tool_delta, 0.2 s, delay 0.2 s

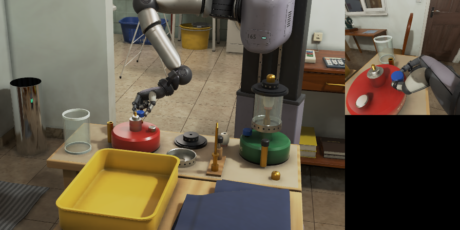R -98 624 1579, -26 65 -71, -94 -1 34, 13, tips 13 21 104, 13 57 105, 5 37 53, -9 36 47. Base. Camera 720, 1 37 93, 100 -2 0

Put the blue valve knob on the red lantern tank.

R491498508500501500487t502521493i503481493m500500500r500500500 B500500500
